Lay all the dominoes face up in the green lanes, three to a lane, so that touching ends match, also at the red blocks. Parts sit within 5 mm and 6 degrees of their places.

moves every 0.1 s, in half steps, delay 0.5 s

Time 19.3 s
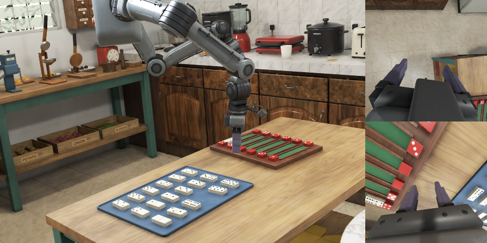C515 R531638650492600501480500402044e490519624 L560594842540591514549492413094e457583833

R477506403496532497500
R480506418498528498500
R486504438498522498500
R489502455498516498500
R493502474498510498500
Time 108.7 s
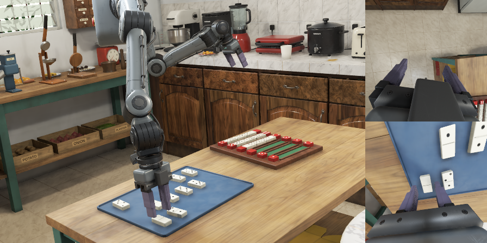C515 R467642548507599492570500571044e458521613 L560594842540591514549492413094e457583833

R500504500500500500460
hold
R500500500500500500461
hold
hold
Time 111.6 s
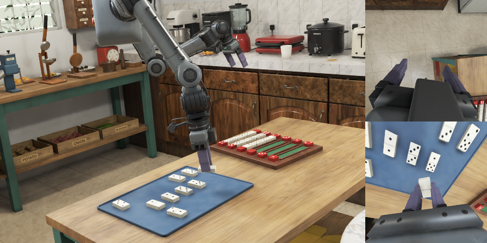C515 R504632598511599502517496599026e458498612 L560594842540591514549492413094e457583833

R562500586502470498500
R564502587502470500500
R564504587502472500500
R563506589502472500500
R562512586502470500500
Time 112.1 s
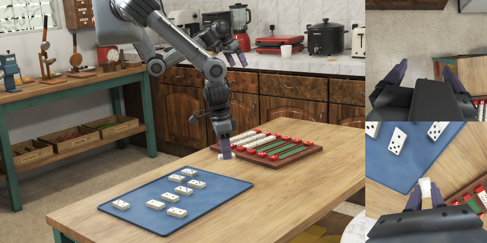C515 R522632623509599507488494599026e463507612 L560594842540591514549492413094e457583833

R562516584502470500500
R557518579502474500500
R549516569502476502500
R536514552500482502500
R527510536500488500500e533514529
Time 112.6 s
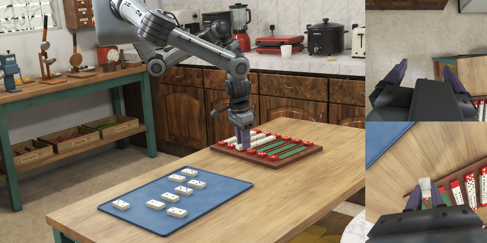C515 R539633647506599512460492591026e474524617 L560594842540591514549492413094e457583833

R514508519
R508504510500496500500
R502502502500498500500
hold
hold
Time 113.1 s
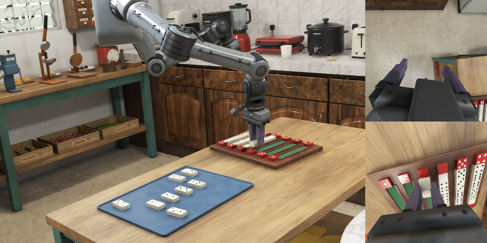C515 R553637666502599514441490580026e489538630 L560594842540591514549492413094e457583833

R500502500
hold
hold
hold
R500512500500500498500
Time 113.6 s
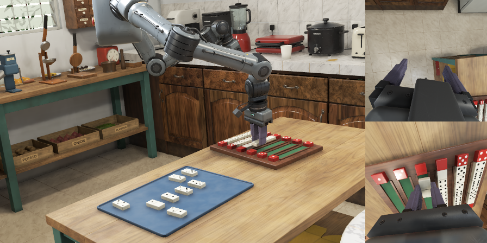C515 R554638668502599514439490579026e491539632 L560594842540591514549492413094e457583833

R500526500
R498526500500498498500
R498516498
R501508494
R501504494
R501504496491500494500
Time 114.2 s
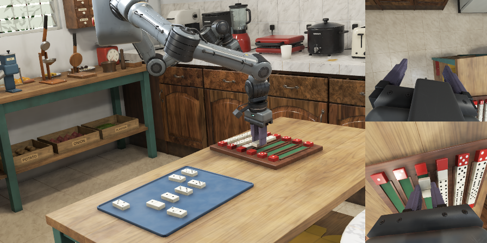C515 R554639668502599514439490579026e491539633 L560594842540591514549492413094e457583833

R498504500482500486500
hold
R498500500496500497500
hold
hold
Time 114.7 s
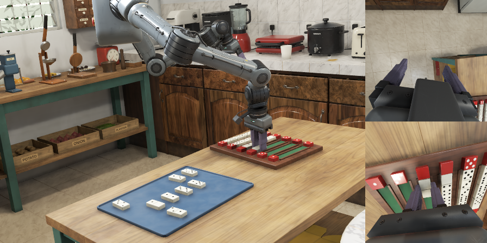C515 R554644667503599515439490578026e491541633 L560594842540591514549492413094e457583833

R498502500500500500510
R498502500500500500508
hold
hold
R500500500
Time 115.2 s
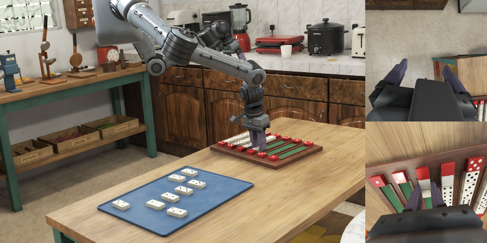C515 R554644667510599506438501579026e489541632 L560594842540591514549492413094e457583833

hold
R502496500500500500510
R500480500
R498464498
R492460488500496500500
R480468479500488502500
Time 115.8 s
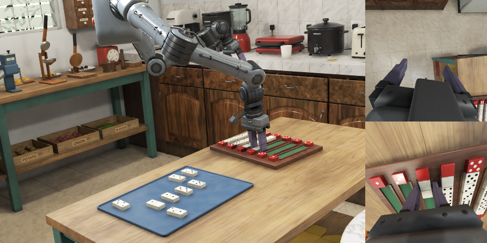C515 R554644667509599506438501579034e489541632 L560594842540591514549492413094e457583833

R465482464500480502500
R451496451500474502500
R439500440500468502500
R436500436498466502500
R434500433498464502500
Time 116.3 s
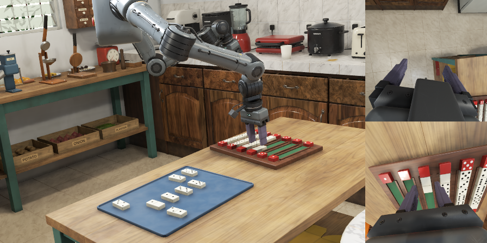C515 R552637665509599506436501577044e488537629 L560594842540591514549492413094e457583833

R432500433500464502500
R432500433498464502500
R434500433498464502500
R434500433498464502500
R435500431498464500500
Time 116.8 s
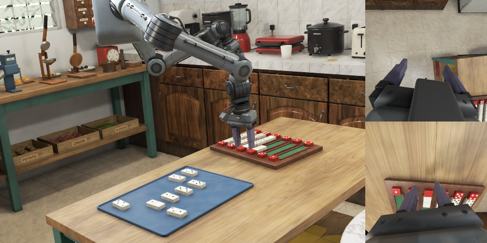C515 R537636650506600507417501556044e478528620 L560594842540591514549492413094e457583833

R434500433498464500500
R432500433498464502500
R434500433498464502500
R434500433498466500500
R434500433498466500500
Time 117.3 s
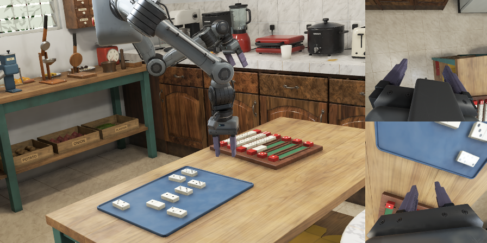C515 R517636629502600506402501521044e465512613 L560594842540591514549492413094e457583833

R432500433498464500500
R434500433496464499500
R434500433496464499500e486484499
R434506433498464500500
R434510433498464500500
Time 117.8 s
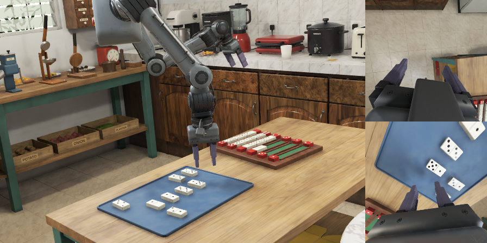C515 R500636613500600505400500490044e461503612 L560594842540591514549492413094e457583833

R432514433498464500500
R436518434498466498500
R441520439498468498500
R448518446496472499500
R459514461498478500500
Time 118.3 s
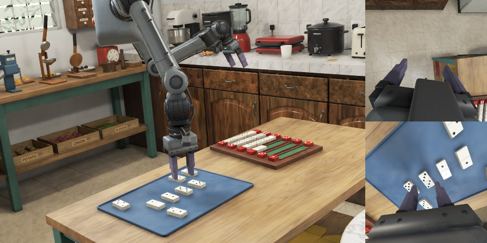C515 R482636594499600502410500456044e457497612 L560594842540591514549492413094e457583833

R471510472498484500500
R485506483498492500500
R491504492500496500500
hold
R500502500
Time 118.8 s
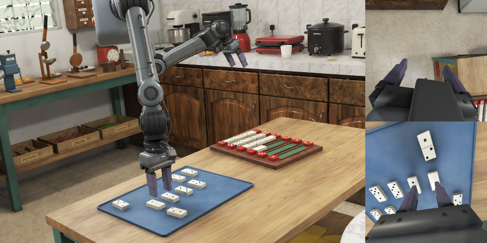C515 R465641577500600500427500431044e458502612 L560594842540591514549492413094e457583833

hold
hold
hold
R502514500
R502526500500498500500
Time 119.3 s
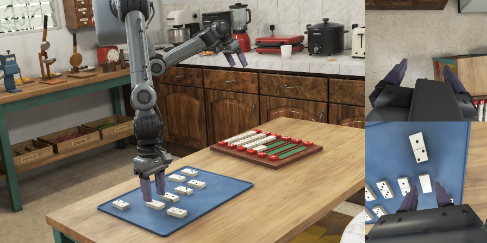C515 R462642574500600500432500427044e458505612 L560594842540591514549492413094e457583833

R500526500
R500518498498500500460
R500510498498500500460
R500506502500500500460
R500502500
R500500500500500498469
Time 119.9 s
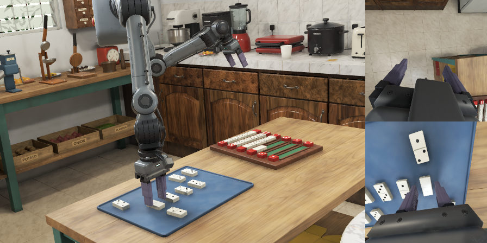C515 R462646574500600500432500426044e458508612 L560594842540591514549492413094e457583833

hold
hold
hold
hold
hold
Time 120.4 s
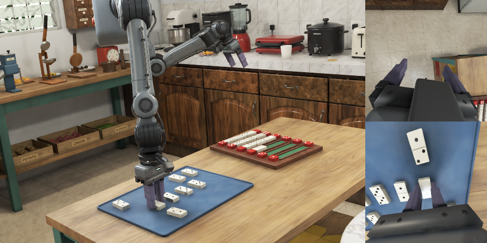C515 R462648574501600500432500426026e459511612 L560594842540591514549492413094e457583833

hold
R500480500
R502462502
R512458509500506502500
R524466523500512502500
R540474541500518500500
R554480554500526500500
R566480565500532502500
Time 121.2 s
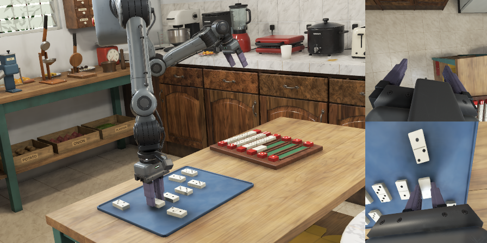C515 R462645574501600499432500426026e458509612 L560594842540591514549492413094e457583833

R573480572500536502500
R574480575500536502500
R572482574500536502500
R575486573500536502500
R574492575502536502500
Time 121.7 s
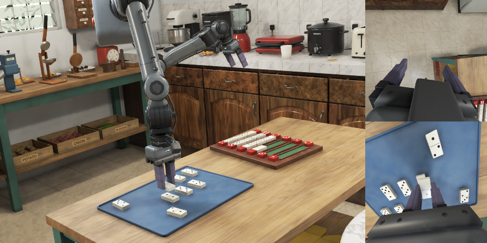C515 R473637584500600499420499439026e458498612 L560594842540591514549492413094e457583833

R574496575502536502500
R574500575500536502500
R575502573500536502500
R575500573500536502500
R575500573500536502500
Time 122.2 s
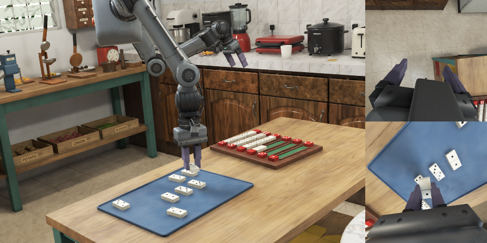C515 R493632605498600498405497470026e458496612 L560594842540591514549492413094e457583833

R574500575502536502500
R574500575502536502500
R575500573500536502500e553560529
R572502574500536502500e556554534
R574502575502536502500
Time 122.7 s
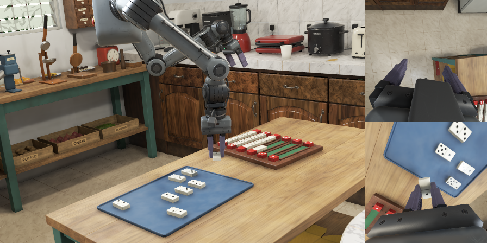C515 R514632625495600500400496505026e464509613 L560594842540591514549492413094e457583833

R574504575502536502500
R574506575500536502500
R573512572500536500500
R573516572502536500500
R568518567502532500500
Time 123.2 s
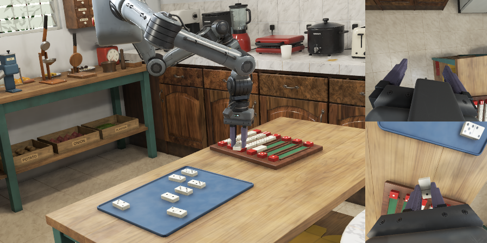C515 R535632646494600502408493539026e478526620 L560594842540591514549492413094e457583833

R559516559502528500500
R544514544500522500500
R531510529500516500500
R519506516500508500500
R509504508500504500500
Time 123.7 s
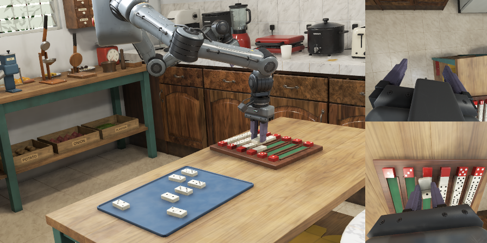C515 R555635666493600506427491568026e495540636 L560594842540591514549492413094e457583833

hold
R500502500
hold
hold
hold
